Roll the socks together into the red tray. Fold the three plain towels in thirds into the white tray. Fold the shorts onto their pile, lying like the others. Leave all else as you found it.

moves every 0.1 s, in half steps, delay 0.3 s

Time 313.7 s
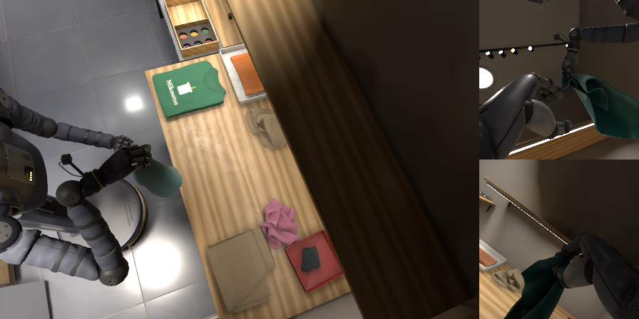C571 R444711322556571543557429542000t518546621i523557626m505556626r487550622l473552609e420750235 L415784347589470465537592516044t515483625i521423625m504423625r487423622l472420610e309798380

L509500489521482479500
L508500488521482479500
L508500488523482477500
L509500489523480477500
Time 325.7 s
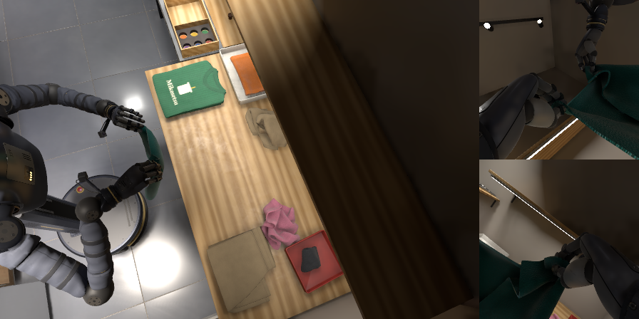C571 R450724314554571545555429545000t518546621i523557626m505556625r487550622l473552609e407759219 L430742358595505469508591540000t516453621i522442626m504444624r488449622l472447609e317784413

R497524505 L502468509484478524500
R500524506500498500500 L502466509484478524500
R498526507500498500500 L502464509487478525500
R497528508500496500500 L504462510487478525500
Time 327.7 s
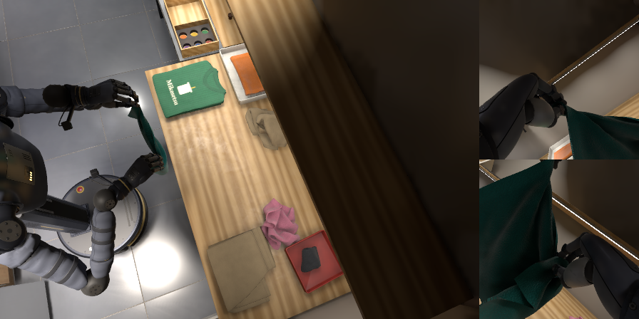C571 R444752330545574550550433555000t518546621i522557626m503556625r487550622l473552609e398774225 L431712366571570510431572489000t516453621i522443626m504445625r488449622l472448609e369765399

hold
Rt503530482
Rt501520490i497481492m501492496r500502500l499502500
Rt499502499i498493497m500498498r500506500l500505500
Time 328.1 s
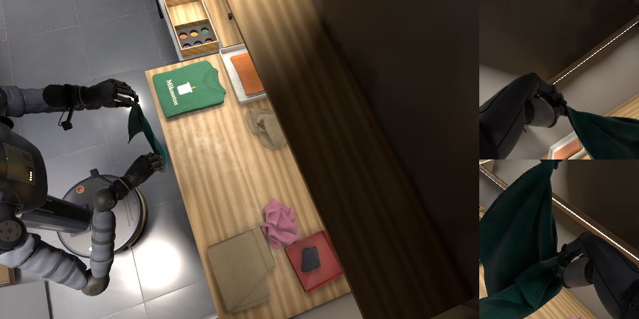C571 R444752330545574550550433555000t518546621i523557626m504556625r487550622l473552609e398774225 L431712366571569510431572490000t516453621i522443626m504445625r488449622l472448609e369765399

Rt498490503i499500499m500502500r500508500l500507500
Rt498488503
Rt497488503l500504500
Rt498488502i500504500m501503499r500505500l500506500
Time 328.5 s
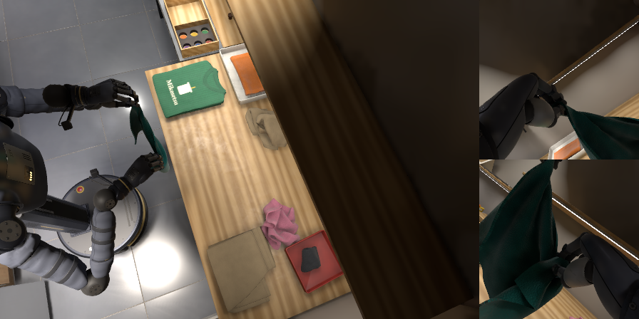C571 R444752330545574550550433555000t517546621i521558626m504556626r487551622l473553609e398774225 L431712367571569510431572489000t516453621i522443626m504445625r488449622l472448609e369765399

Rt499494500m500504499
Rt500499500m500503500
hold
Rt501498500i500504500m500504500r500504500l500504500
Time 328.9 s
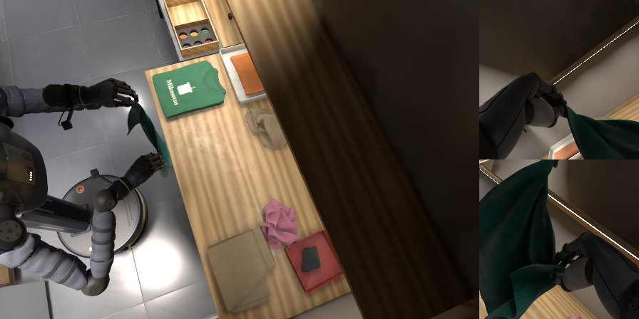C571 R444752330545574550550433555011t515532625i521558625m504559625r487559622l473561609e398774224 L431712367571569511432572489000t516453621i522443626m504445625r488449622l472448609e369765399

hold
Rt500498500
hold
Rt500496500i500504500m500504500r500504500l499504500
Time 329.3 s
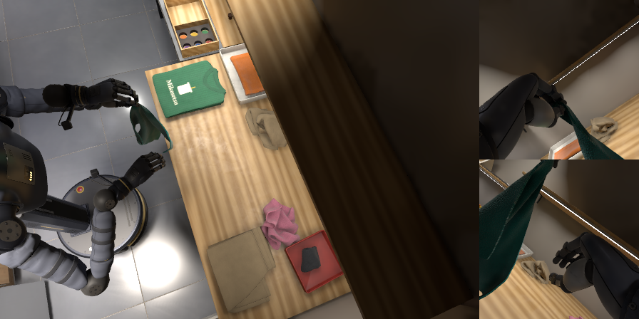C571 R444752330545574550550433555017t515530625i521563625m504563625r487563622l473565609e398774224 L431712367571569511432572490000t516453621i522443626m504445625r488449622l472448609e369765399

hold
hold
Rl500501500
hold
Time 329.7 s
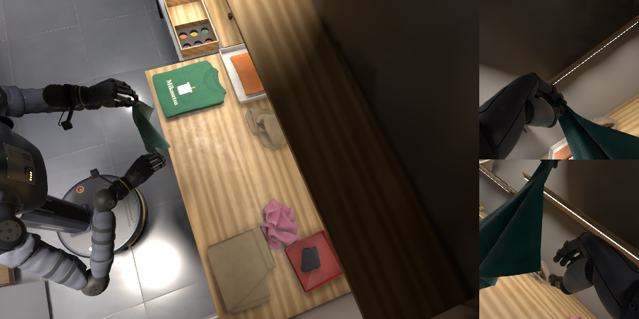C571 R444752330545574550550433555024t515527625i521566625m504567625r487567622l473569609e398774225 L431712367571569511431572490000t516453621i522443626m504445625r488449622l472448609e369765399

hold
hold
hold
hold
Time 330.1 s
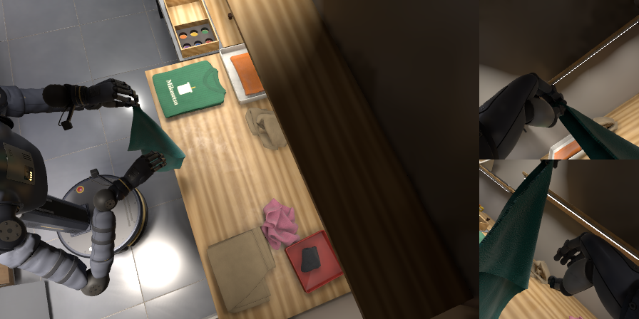C571 R444752330545574550550433555030t515524625i521569625m504570625r487569622l472572609e398774225 L431712367571569511431572490000t516453621i522443626m504445625r488449622l472448609e369765399

hold
hold
hold
hold
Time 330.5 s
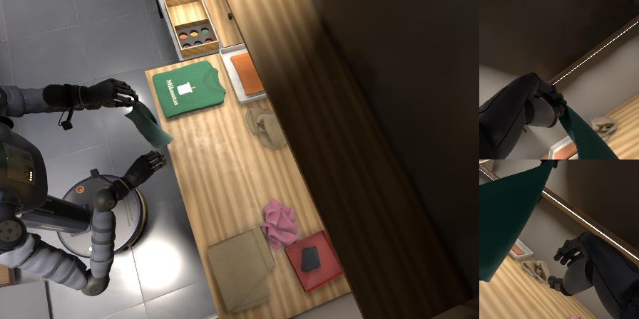C571 R444752330545574550550433555030t515524624i521569625m504570625r487569622l472572609e398774225 L431712367571569511431572490000t516453621i522443626m504445625r488449622l472448609e369765399

hold
hold
hold
hold
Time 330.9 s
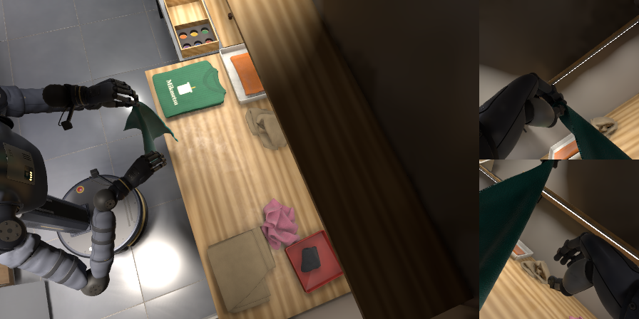C571 R444752330545574550550433555030t515524624i521569625m504570625r487569622l472572609e398774225 L431712367571569511431572490000t516453621i522443626m504445625r488449622l472448609e369765399

hold
hold
hold
hold
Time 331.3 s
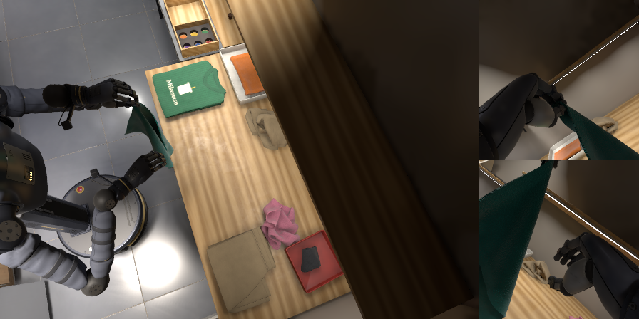C571 R444752330545574550550433555030t515524625i521569625m504570625r487569622l472572609e398774224 L431712367571569511431572490000t516453621i522443626m504445625r488449622l472448609e369765399

hold
hold
hold
hold
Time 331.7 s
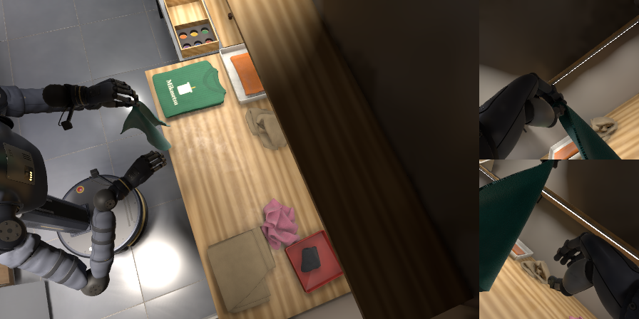C571 R444752330545574550550433555030t515524625i521569625m504570625r487569622l472572609e398774224 L431712367571569511431572490000t516453621i522443626m504445625r488449622l472448609e369765399

hold
hold
hold
hold
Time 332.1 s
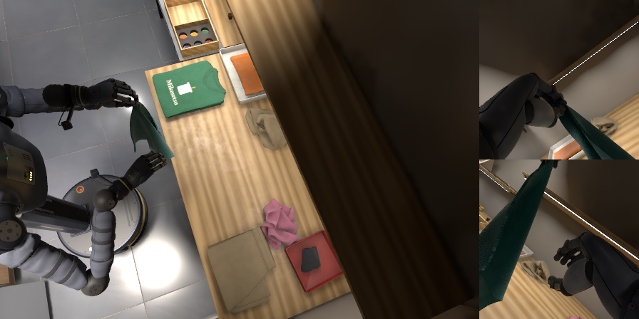C571 R444752330545574550550433555030t515524624i521569625m504570625r487569622l472572609e398774224 L431712367571569511431572490000t516453621i522443626m504445625r488449622l472448609e369765399

hold
hold
hold
hold
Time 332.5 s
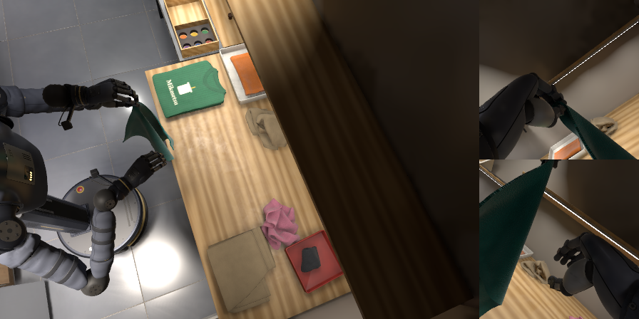C571 R444752330545574550550433555030t515524624i521569625m504570625r487569622l472572609e398774224 L431712367571569511431572490000t516453621i522443626m504445625r488449622l472448609e369765399

hold
hold
hold
hold
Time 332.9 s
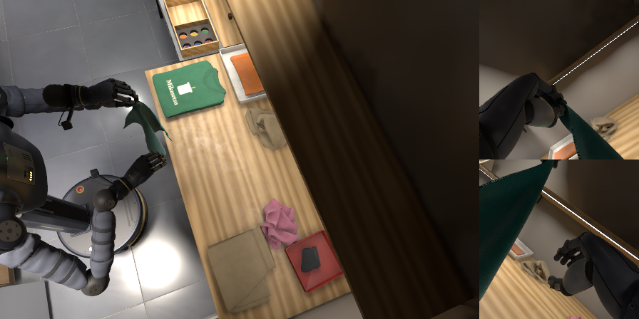C571 R444752330545574550550433555030t515524624i521569625m504570625r487569622l472572609e398774224 L431712367571569511431572490000t516453621i522443626m504445625r488449622l472448609e369765399

hold
hold
hold
hold
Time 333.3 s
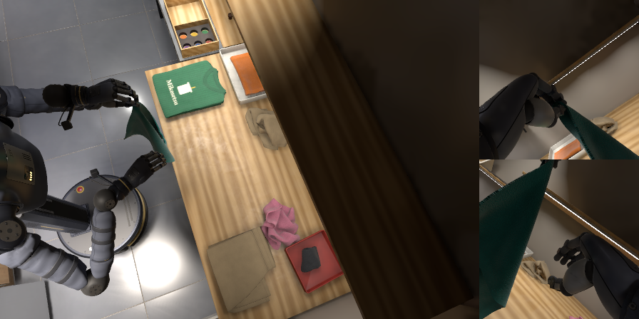C571 R444752330545574550550433555030t515524624i521569625m504570625r487569622l472572609e398774224 L431712367571569511431572490000t516453621i522443626m504445625r488449622l472448609e369765399

hold
hold
hold
hold
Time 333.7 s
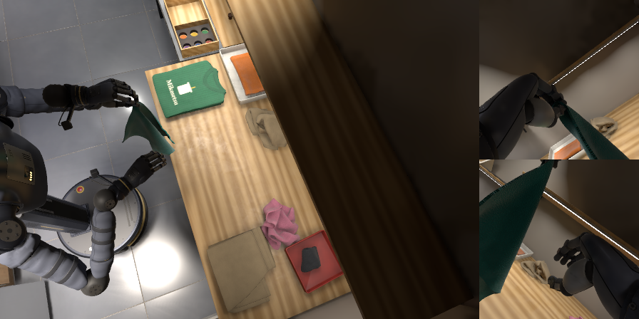C571 R444752330545574550550433555030t515524624i521569625m504570625r487569622l472572609e398774224 L431712367571569511431572490000t516453621i522443626m504445625r488449622l472448609e369765399

hold
hold
hold
hold
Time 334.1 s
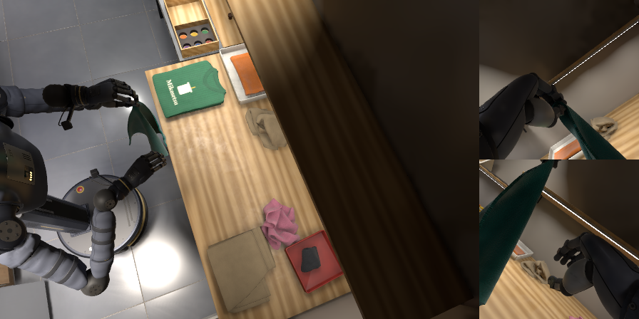C571 R444752330545574550550433555030t515524624i521569625m504570625r487569622l472572609e398774224 L431712367571569511431572490000t516453621i522443626m504445625r488449622l472448609e369765399

hold
hold
hold
hold
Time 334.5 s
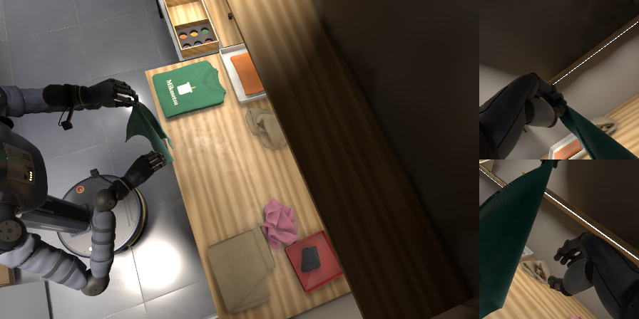C571 R444752330545574550550433555030t515524624i521569625m504570625r487569622l472572609e398774224 L431712367571569511431572490000t516453621i522443626m504445625r488449622l472448609e369765399

R497504497504502502500
R495508494509504508500t500499500i500501500r500501500l500501500
R491512492516504512500
R489516491520506514500i500501500m500501500r500501500l500501500
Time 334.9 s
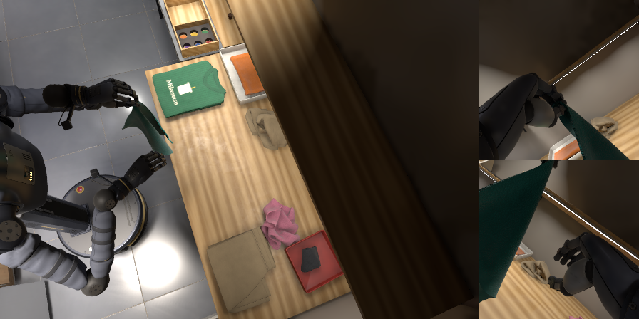C571 R444752330545574550550433555030t515524624i521569625m504570625r487569622l472572609e398774224 L431712367571569511431572490000t516453621i522443626m504445625r488449622l472448609e369765399

R487520488524508516500
R484522488527508519500t500499500i500501500m500501500r500501500l500501500
R482524489527506519500
R484524490527506519500t500498500i500501500m500501500r500502500l500501500
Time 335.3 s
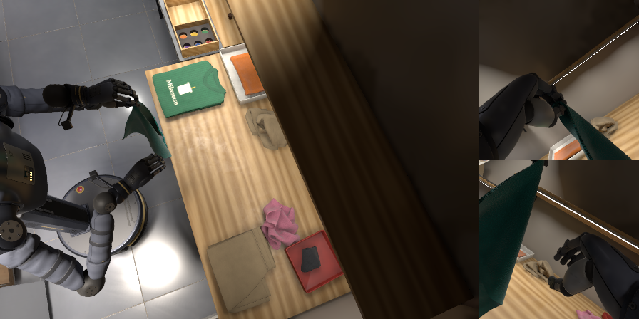C571 R442754329541572556557432546031t515524624i521570625m504570625r487570622l472572609e391778224 L431712367571569511431572490000t516453621i522443626m504445625r488449622l472448609e369765399

R485524489529508518500t500499500l500501500
R482524489530508519500t500499500i500501500m500501500l500501500
R482524489527508519500m500501500l500501500
R482524489527508519500t500499500i500501500m500501500r500501499l500501500
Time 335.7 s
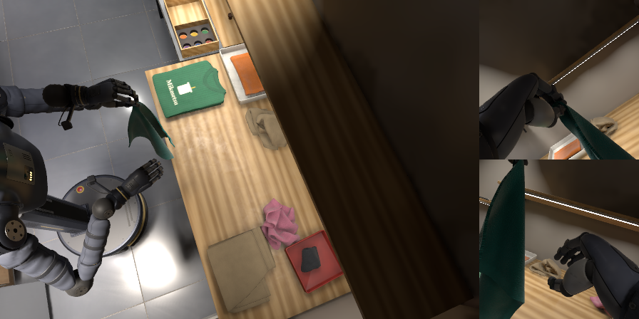C571 R439759327534565568569433529033t515523624i521571625m504571625r487572622l473573609e378785223 L431712367571569511431572490000t516453621i522443626m504445625r488449622l472448609e369765399

R482524489527508519500m500501500
R484524490527508519500t500498500i500501500m500501500l500501500
R484524490528508520500m500501500l500501500
R482526489528508520500i500501500m500501500r500501500l500502500
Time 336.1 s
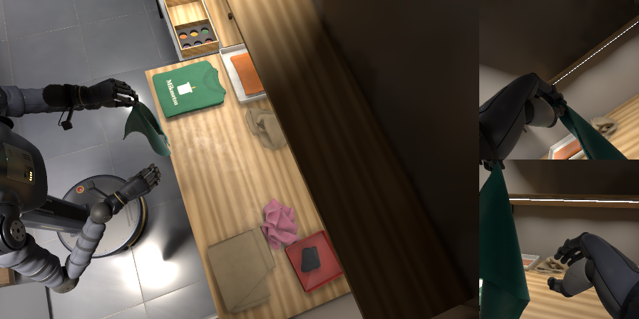C571 R435764325530554579579440511035t515522624i521572625m504572625r487573622l473575609e362791225 L431712367571569511431572490000t516453621i522443626m504445625r488449622l472448609e369765399

R482524489529508518500m500501500
R482524492529506518500t500499500i500501500m500501500r500501500
R482524492527506519500
R482526489527508519500t500498500i500502500m500501500r500501500l500501500
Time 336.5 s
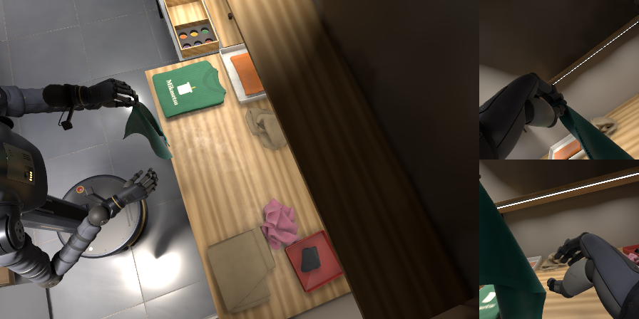C571 R431769323528541587587452494038t515520624i521573625m504573625r487574621l473576609e346794229 L431712367571569511431572490000t516453621i522443626m504445625r488449622l472448609e369765399

R481526490528508520500
R482524492528508520500m500501500r500502500l500501500
R482524492527508519500m500501500
R482524492529506518500t501499500i500501500m500501500l500501500
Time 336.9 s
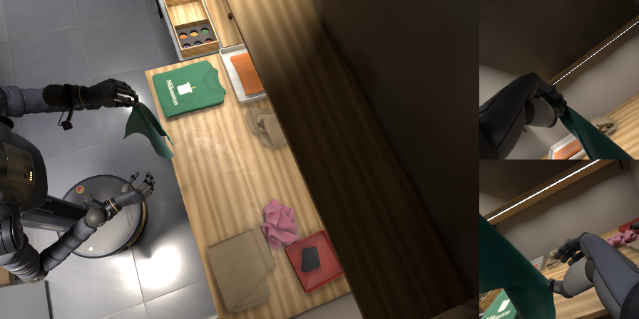C571 R428773321528526592592467481040t514519624i521574625m504574625r487575621l473577609e332794234 L431712367571569511431572490000t516453621i522443626m504445625r488449622l472448609e369765399

R482524492526506517500
R485522492522506516500
R488514495518504511500
R492510497512502508500
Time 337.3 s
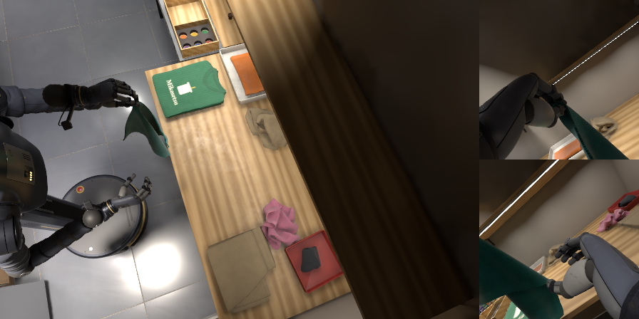C571 R424778319531510595595486471042t515518624i521576625m504576625r487576621l473578609e320792238 L431712367571569511431572490000t516453621i522443626m504445625r488449622l472448609e369765399

R496506498507502505500
hold
hold
hold
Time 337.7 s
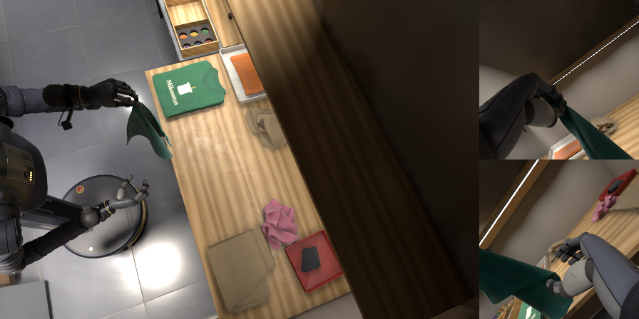C571 R421781317533501594594499467043t515518624i521576625m504576625r487577621l473578609e314790240 L431712367571569511431572490000t516453621i522443626m504445625r488449622l472448609e369765399

hold
hold
hold
hold
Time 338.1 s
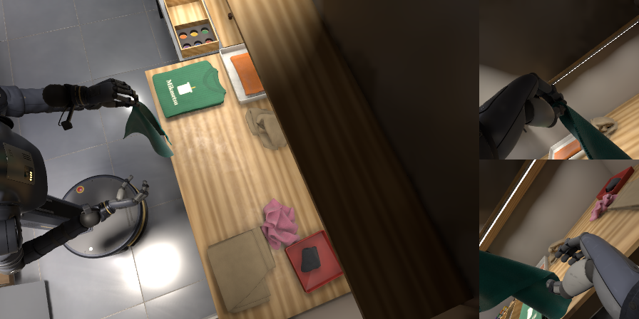C571 R421781317534500594594500466043t515518624i521576625m504576625r487577621l473578609e314790240 L431712367571569511431572490000t516453621i522443626m504445625r488449622l472448609e369765399

hold
hold
hold
hold
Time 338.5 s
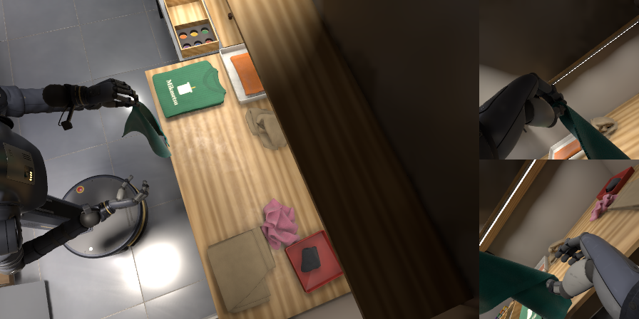C571 R421781317534500594594500466043t515518624i521576625m504576625r487577621l473578609e314790240 L431712367571569511431572490000t516453621i522443626m504445625r488449622l472448609e369765399

hold
hold
hold
hold
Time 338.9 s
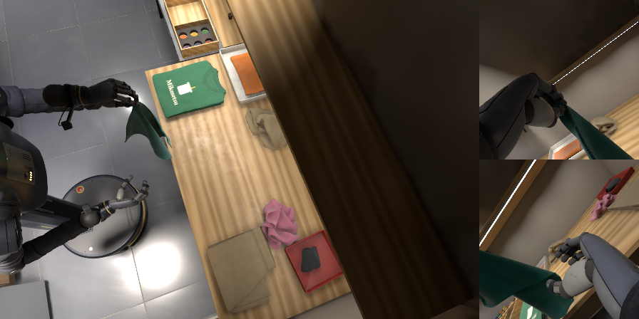C571 R421781317534500594594500466043t515518624i521576625m504576625r487577621l473578609e314790240 L431712367571569511431572490000t516453621i522443626m504445625r488449622l472448609e369765399

hold
hold
hold
hold
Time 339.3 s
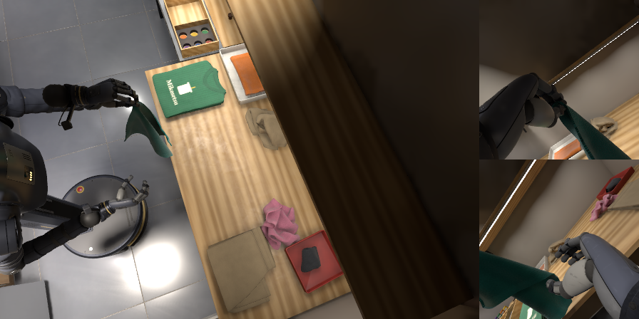C571 R421781317534500594594500466043t515518624i521576625m504576625r487577621l473578609e314790240 L431712367571569511431572490000t516453621i522443626m504445625r488449622l472448609e369765399

hold
hold
hold
hold
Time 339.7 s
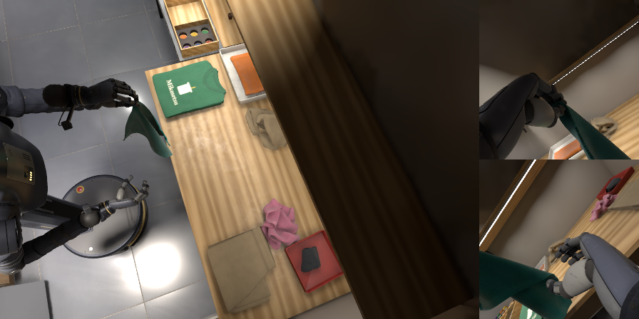C571 R421781317534500594594500466043t515518624i521576625m504576625r487577621l473578609e314790240 L431712367571569511431572490000t516453621i522443626m504445625r488449622l472448609e369765399

hold
hold
hold
hold
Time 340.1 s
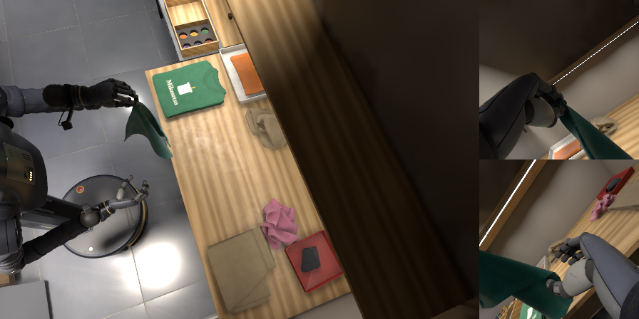C571 R421781317534500594594500466043t515518624i521576625m504576625r487577621l473578609e314790240 L431712367571569511431572490000t516453621i522443626m504445625r488449622l472448609e369765399

hold
hold
hold
hold
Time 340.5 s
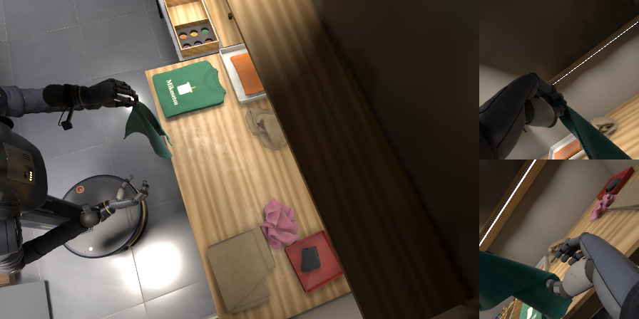C571 R421781317534500594594500466043t515518624i521576625m504576625r487577621l473578609e314790240 L431712367571569511431572490000t516453621i522443626m504445625r488449622l472448609e369765399

hold
hold
hold
hold
